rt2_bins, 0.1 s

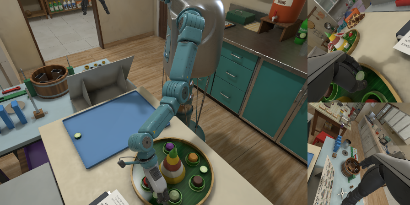R 504 35 479, 0 0 -100, 100 0 0, 96, tips 15 -12 123, 21 106 124, 4 106 125. L 224 783 45, 0 0 -100, 60 -80 0, 27, tips 15 -26 124, 21 -68 125, 4 -68 125. Base. Camera 240 1146 813, -2 -76 -65, -100 3 0

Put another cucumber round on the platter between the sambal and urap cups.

0 128 128 128 128 128 128 0 128 128 128 128 128 128 128 128 128 128 128 123 128 128 128 223 128 130 128 128 127 128 128 128 128 128 128 128
